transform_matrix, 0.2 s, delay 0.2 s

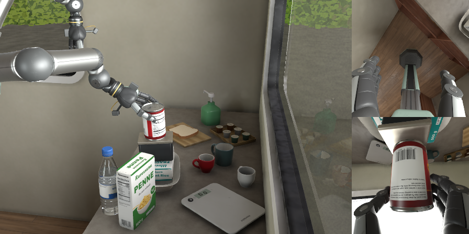R 632 -426 1220, 73 -37 -57, 46 89 1, 80, tips 0 -48 145, 23 50 147, 0 49 146, -23 45 147. L 466 43 1348, 0 0 -100, 0 -100 0, 126, tips 0 76 145, 23 -74 147, 0 -74 147, -23 -74 147. Camera 173 -1620 1715, 39 84 -37, 91 -42 0
right matrix: -0.503 0.463 0.729 0.632 0.274 0.886 -0.374 -0.426 -0.820 0.011 -0.573 1.220; gripper: 0.080; thumb: 0.000 -0.048 0.145; index: 0.023 0.050 0.147; middle: 0.000 0.049 0.146; ring: -0.023 0.045 0.147
left matrix: 1.000 0.000 -0.002 0.466 0.000 -1.000 0.002 0.043 -0.002 -0.002 -1.000 1.348; gripper: 0.126; thumb: 0.000 0.076 0.145; index: 0.023 -0.074 0.147; middle: 0.000 -0.074 0.147; ring: -0.023 -0.074 0.147

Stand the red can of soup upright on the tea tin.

right matrix: -0.504 0.463 0.729 0.618 0.273 0.886 -0.374 -0.419 -0.819 0.011 -0.573 1.248; gripper: 0.108; thumb: 0.000 -0.064 0.145; index: 0.023 0.064 0.147; middle: 0.000 0.063 0.147; ring: -0.023 0.061 0.147
left matrix: 1.000 0.000 -0.001 0.466 0.000 -1.000 0.001 0.044 -0.001 -0.001 -1.000 1.348
